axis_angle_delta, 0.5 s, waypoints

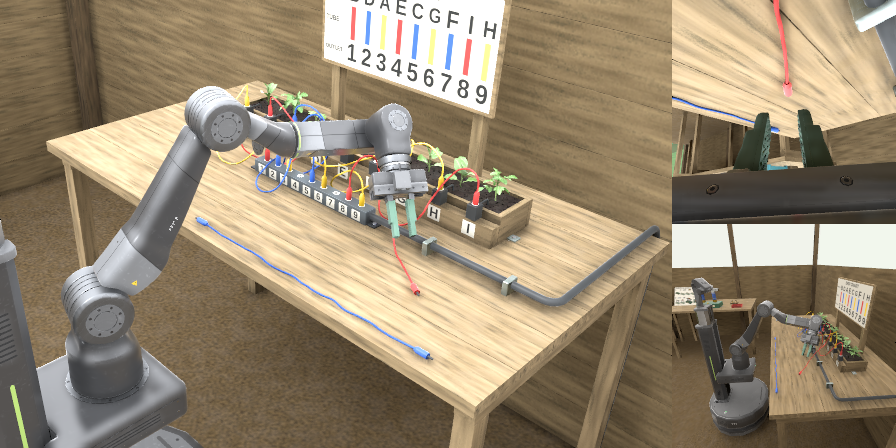R 558 -349 90, -37 -57 -74, 83 -56 1, 24. Base. Camera -504 -1162 866, 63 59 -50, 70 -71 4

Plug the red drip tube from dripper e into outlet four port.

position: -2.7 -4.9 -4.9; rotation: -0.49 0.74 0.46 2.8
base: 0.0 0.0 0.0
